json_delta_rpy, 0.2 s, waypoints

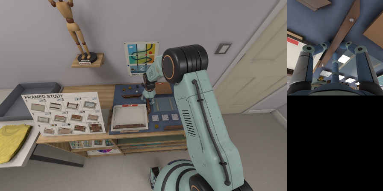R 522 130 31, -1 0 -100, -1 -100 0, 27, tips 0 -23 147, 18 13 147, -16 10 146. Base. Camera 44 205 737, 60 -4 -80, -7 -100 0

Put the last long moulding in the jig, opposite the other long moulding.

{"arm": {"position": {"x": 0.0, "y": 0.1, "z": -0.2}, "rotation": {"roll": 0.1, "pitch": 0.0, "yaw": 0.5}, "grip": 0.04, "thumb": {"thumb_x": 0.0, "thumb_y": 8.8, "thumb_z": -3.4}, "index": {"index_x": -8.6, "index_y": -7.5, "index_z": -4.2}, "middle": {"middle_x": 4.6, "middle_y": -4.2, "middle_z": -2.7}}, "base": {"forward": 0.2, "left": -0.3, "turn_left": 0.0}}
